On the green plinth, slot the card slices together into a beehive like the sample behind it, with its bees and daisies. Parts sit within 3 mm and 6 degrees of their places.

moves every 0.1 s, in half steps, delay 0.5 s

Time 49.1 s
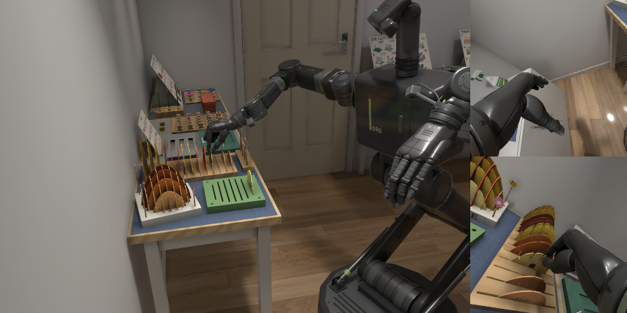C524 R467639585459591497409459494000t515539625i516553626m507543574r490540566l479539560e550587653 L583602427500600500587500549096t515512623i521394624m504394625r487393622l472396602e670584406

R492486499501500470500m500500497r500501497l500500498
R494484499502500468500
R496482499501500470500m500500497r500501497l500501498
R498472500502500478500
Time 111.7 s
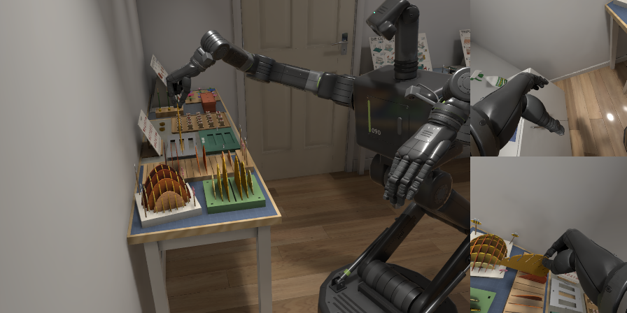C524 R448585551483599499402483496000t515539624i517551625m507545563r490542556l478541551e518573616 L583602427500600500587500549096t515512623i521394624m504394625r487393622l472396602e670585406

R574544458499500496500
R549568474
R526584488
R509584497
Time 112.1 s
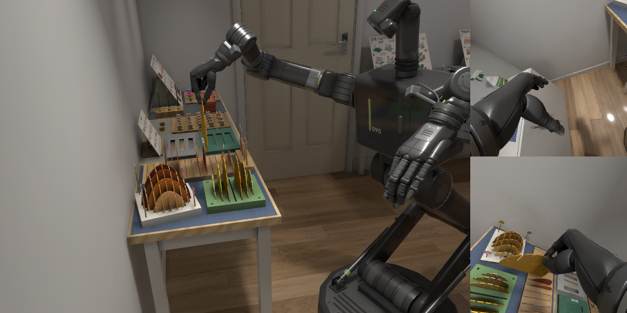C524 R469580539485599498401485496000t515539624i517551625m507545563r490542556l478541551e517569612 L583602427500600500587500549096t515512623i521394624m504394625r487393622l472396602e670584406

R502580500
R502578502e500530514
R502574502
R502562502
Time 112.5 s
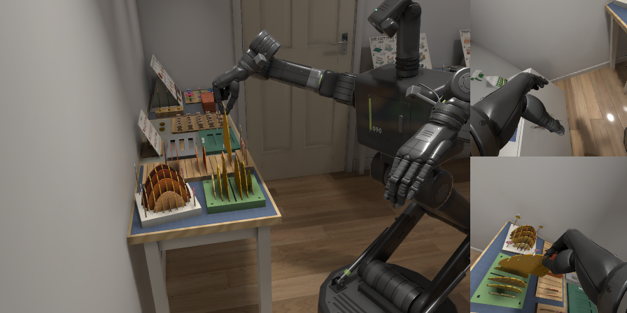C524 R485589531487599498401487497000t515539624i517551625m507545563r490542556l478541551e515570608 L583602427500600500587500549096t515512623i521394624m504394625r487393622l472396602e670584406

R502542502
R502520502
hold
hold
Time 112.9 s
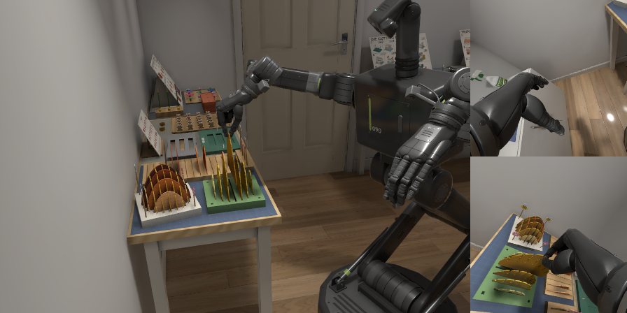C524 R486607530487599497401487497000t515539624i517551625m507545563r490542556l478541551e515577610 L583602427500600500587500549096t515512623i521394624m504394625r487393622l472396602e670584406

hold
hold
Rt503513495r500501499
hold
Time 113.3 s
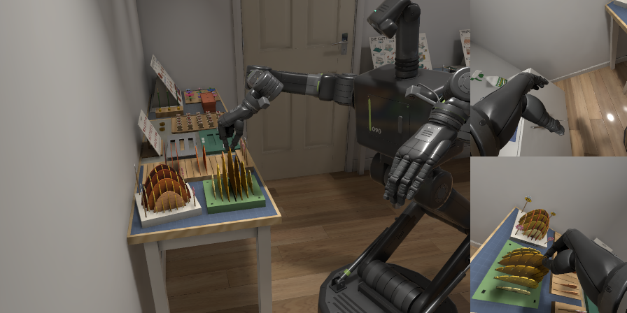C524 R486617530487599497401487497000t515539624i517551625m507545563r490542556l478541551e515581611 L583602427500600500587500549096t515512623i521394624m504394625r487393622l472396602e670584406

hold
hold
hold
R500498502
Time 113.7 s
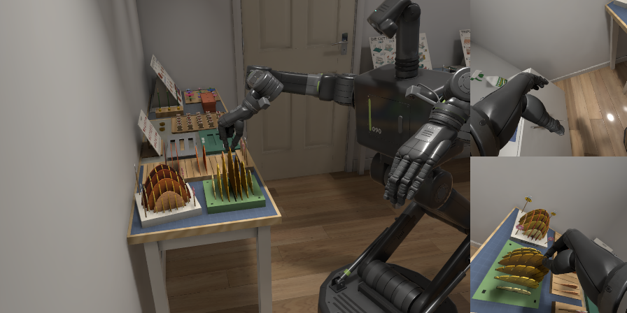C524 R486617530487599497401487497000t515539624i517551625m507545563r490542556l478541551e515581611 L583602427500600500587500549096t515512623i521394624m504394625r487393622l472396602e670584406

hold
hold
hold
R502500502500502502500
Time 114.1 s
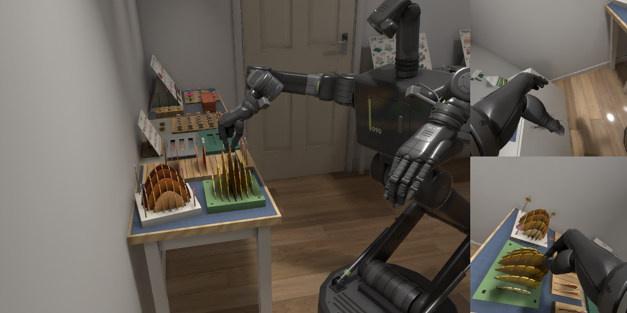C524 R486617530487599497401487497000t515540624i517551625m507545563r490543556l478541551e515581611 L583602427500600500587500549096t515512623i521394624m504394625r487393622l472396602e670584406

R502500502499502504500
R502504502
R502506502
R502506502
R502506500
R502510500
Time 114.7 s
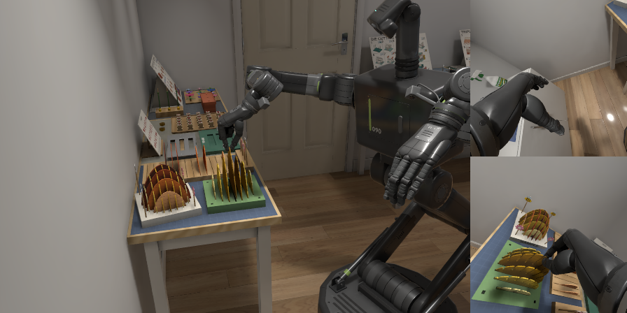C524 R486617530487599497401487498000t515540624i517551625m507545563r490543556l478541551e515582611 L583602427500600500587500549096t515512623i521394624m504394625r487393622l472396602e670584406

R502514502
R500518502
R500518502
R502510502
